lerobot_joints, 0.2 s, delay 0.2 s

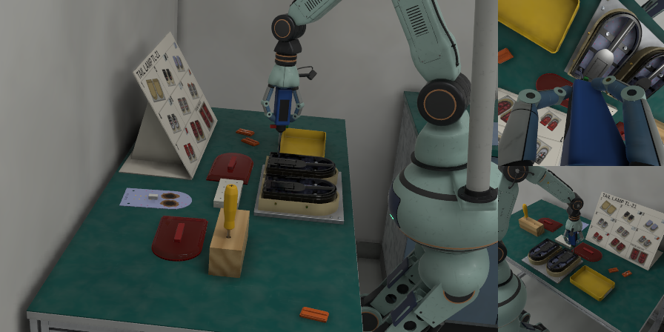R joints 20 14 115 8 45 -117, 390 -135 181, 0 5 -100, -3 100 5, 37, tips 0 -22 143, 31 8 145, -20 17 145. Torso joints 275. Base. Camera 321 1789 871, 7 -91 -40, -99 -10 6
{"j1.pos": 20.4, "j2.pos": 14.1, "j3.pos": 114.5, "j4.pos": 7.5, "j5.pos": 44.8, "j6.pos": -117.2, "grip.pos": 26, "thumb_x.pos": 0.0, "thumb_y.pos": -21.8, "thumb_z.pos": 142.8, "index_x.pos": 30.5, "index_y.pos": 8.1, "index_z.pos": 144.9, "middle_x.pos": -19.9, "middle_y.pos": 16.6, "middle_z.pos": 144.6, "t1.pos": 275.2, "forward.pos": 0.0, "left.pos": 0.0, "turn_left.pos": 0.0}

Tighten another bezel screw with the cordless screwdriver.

{"j1.pos": 19.7, "j2.pos": 14.5, "j3.pos": 113.8, "j4.pos": 5.7, "j5.pos": 45.9, "j6.pos": -128.8, "grip.pos": 16, "thumb_x.pos": 0.0, "thumb_y.pos": 4.1, "thumb_z.pos": 127.4, "index_x.pos": -15.1, "index_y.pos": -5.8, "index_z.pos": 115.9, "middle_x.pos": 12.6, "middle_y.pos": -9.9, "middle_z.pos": 116.6, "t1.pos": 275.2, "forward.pos": 0.1, "left.pos": 0.1, "turn_left.pos": 0.0}
